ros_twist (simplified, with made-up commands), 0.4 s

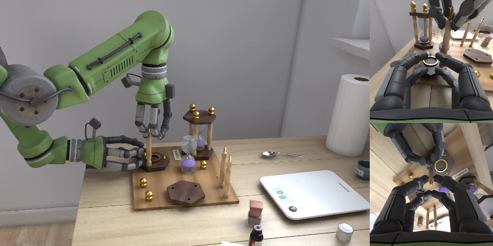R 478 52 126, 1 0 -100, 55 83 1, 7, tips 18 -12 146, 18 11 147, -18 5 145, -18 -5 145. L 438 85 49, 98 11 -16, 11 -99 1, 13, tips 18 15 146, 18 -15 146, -18 -14 147, -18 16 147. Base. Camera 414 -733 506, 16 90 -41, 99 -16 4

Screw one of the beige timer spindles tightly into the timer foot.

right_twist: {linear: {x: -0.021, y: -0.015, z: -0.001}, angular: {x: 0.00, y: 0.00, z: -1.49}}
right_gripper: {position: 0.000}
right_thumb: {thumb_x: 0.000, thumb_y: -0.005, thumb_z: 0.002}
right_index: {index_x: 0.000, index_y: 0.010, index_z: 0.005}
right_middle: {middle_x: 0.000, middle_y: 0.007, middle_z: 0.005}
right_ring: {ring_x: 0.000, ring_y: -0.007, ring_z: 0.005}
left_twist: {linear: {x: 0.000, y: 0.000, z: 0.000}, angular: {x: 0.00, y: 0.00, z: 0.00}}
left_gripper: {position: 0.014}
left_thumb: {thumb_x: 0.000, thumb_y: 0.000, thumb_z: 0.000}
left_index: {index_x: 0.000, index_y: 0.000, index_z: 0.000}
left_middle: {middle_x: 0.000, middle_y: 0.000, middle_z: 0.000}
left_ring: {ring_x: 0.000, ring_y: -0.002, ring_z: 0.003}
cmd_vel: {linear: {x: 0.000, y: 0.000}, angular: {z: 0.000}}
